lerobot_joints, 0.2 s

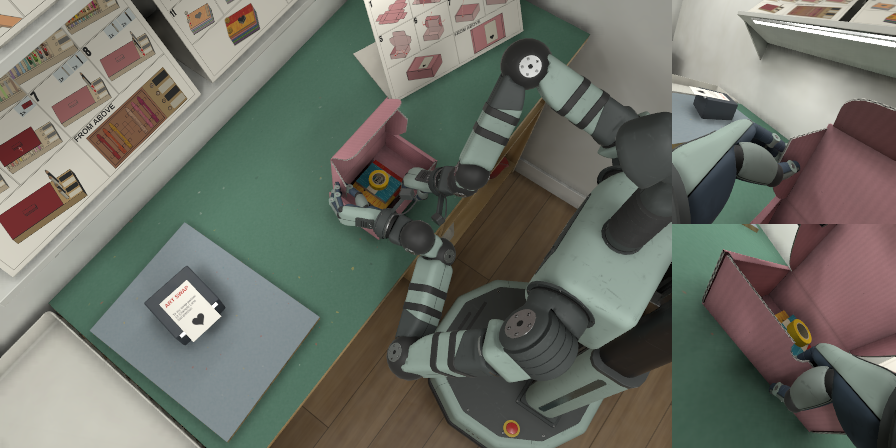R joints 115 0 53 117 62 29 24, 448 -20 812, 3 1 -100, 100 0 3, 0, tips 13 34 102, 17 43 102, 5 44 102, -10 43 101. L joints 36 25 112 119 -83 51 -111, 558 112 951, 84 -51 -20, -53 -84 -9, 0, tips 12 -33 104, 18 -45 105, 4 -44 104, -11 -42 102. Torso joints 662. Base. Camera 174 569 2119, 27 -30 -92, -81 -59 -4
{"right_j1.pos": 114.5, "right_j2.pos": -0.1, "right_j3.pos": 53.0, "right_j4.pos": 116.7, "right_j5.pos": 61.6, "right_j6.pos": 28.9, "right_j7.pos": 24.2, "right_grip.pos": 0, "right_thumb_x.pos": 13.1, "right_thumb_y.pos": 34.5, "right_thumb_z.pos": 102.4, "right_index_x.pos": 16.7, "right_index_y.pos": 43.5, "right_index_z.pos": 102.2, "right_middle_x.pos": 4.8, "right_middle_y.pos": 43.6, "right_middle_z.pos": 102.3, "right_ring_x.pos": -10.4, "right_ring_y.pos": 43.2, "right_ring_z.pos": 101.3, "left_j1.pos": 35.7, "left_j2.pos": 25.3, "left_j3.pos": 112.0, "left_j4.pos": 119.4, "left_j5.pos": -82.6, "left_j6.pos": 51.5, "left_j7.pos": -111.4, "left_grip.pos": 0, "left_thumb_x.pos": 12.5, "left_thumb_y.pos": -32.7, "left_thumb_z.pos": 103.9, "left_index_x.pos": 17.7, "left_index_y.pos": -44.6, "left_index_z.pos": 105.4, "left_middle_x.pos": 4.0, "left_middle_y.pos": -44.0, "left_middle_z.pos": 104.5, "left_ring_x.pos": -10.8, "left_ring_y.pos": -41.6, "left_ring_z.pos": 101.6, "t1.pos": 661.7, "forward.pos": 0.0, "left.pos": 0.0, "turn_left.pos": 0.0}

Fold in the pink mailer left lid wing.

{"right_j1.pos": 112.6, "right_j2.pos": -0.8, "right_j3.pos": 51.9, "right_j4.pos": 115.7, "right_j5.pos": 60.7, "right_j6.pos": 29.2, "right_j7.pos": 23.7, "right_grip.pos": 0, "right_thumb_x.pos": 19.0, "right_thumb_y.pos": 67.7, "right_thumb_z.pos": 80.2, "right_index_x.pos": 16.6, "right_index_y.pos": 25.8, "right_index_z.pos": 92.8, "right_middle_x.pos": 4.3, "right_middle_y.pos": 35.9, "right_middle_z.pos": 98.4, "right_ring_x.pos": -9.7, "right_ring_y.pos": 38.8, "right_ring_z.pos": 99.1, "left_j1.pos": 36.0, "left_j2.pos": 30.9, "left_j3.pos": 112.8, "left_j4.pos": 121.1, "left_j5.pos": -72.0, "left_j6.pos": 54.4, "left_j7.pos": -99.6, "left_grip.pos": 0, "left_thumb_x.pos": 14.5, "left_thumb_y.pos": -53.7, "left_thumb_z.pos": 94.9, "left_index_x.pos": 16.7, "left_index_y.pos": -29.6, "left_index_z.pos": 98.4, "left_middle_x.pos": 4.0, "left_middle_y.pos": -38.9, "left_middle_z.pos": 102.5, "left_ring_x.pos": -9.8, "left_ring_y.pos": -38.6, "left_ring_z.pos": 100.6, "t1.pos": 660.5, "forward.pos": -0.1, "left.pos": -0.1, "turn_left.pos": 0.0}
